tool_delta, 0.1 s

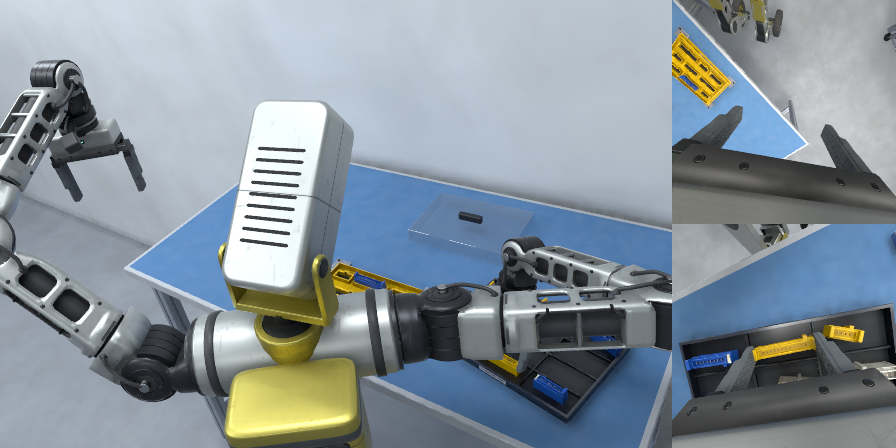R 165 891 766, -25 94 -23, -69 0 72, 79. L -502 487 902, 0 100 0, -100 0 -3, 110. Base. Camera 927, -10 57 81, 99 17 0

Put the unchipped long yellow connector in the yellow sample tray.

R504500490500500500490
